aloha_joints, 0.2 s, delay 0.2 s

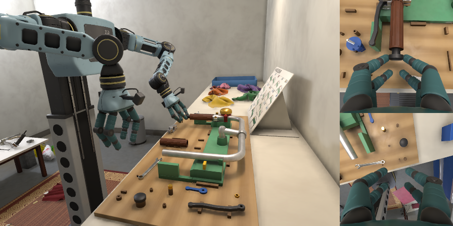R joints 92 85 -106 114 -95 77 -44, 394 -383 163, 0 0 -100, -28 -96 0, 36, tips 19 -26 131, 19 26 131, -19 26 131, -19 -26 131. L joints 73 47 -117 123 20 -68 -168, 423 148 61, 55 0 -84, 0 -100 0, 25, tips 19 20 131, 19 -21 131, -19 -16 129, -19 15 129. Torso joints 748. Base. Camera 679 -823 364, -30 92 -26, 95 30 -6
[1.270, 0.817, -2.041, 2.150, 0.343, -1.186, -2.941, 0.22, 0.019, 0.020, 0.131, 0.019, -0.021, 0.131, -0.019, -0.016, 0.129, -0.019, 0.015, 0.129, 1.613, 1.480, -1.853, 1.993, -1.666, 1.349, -0.765, 0.32, 0.019, -0.026, 0.131, 0.019, 0.026, 0.131, -0.019, 0.026, 0.131, -0.019, -0.026, 0.131, 0.748, 0.000, 0.000, 0.000]

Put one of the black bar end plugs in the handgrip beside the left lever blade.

[1.275, 0.813, -2.037, 2.138, 0.353, -1.177, -2.949, 0.09, 0.019, 0.017, 0.130, 0.019, -0.016, 0.129, -0.019, -0.016, 0.130, -0.019, 0.015, 0.130, 1.613, 1.479, -1.853, 1.993, -1.665, 1.349, -0.765, 0.32, 0.019, -0.026, 0.131, 0.019, 0.026, 0.131, -0.019, 0.026, 0.131, -0.019, -0.027, 0.131, 0.748, 0.000, 0.000, 0.000]
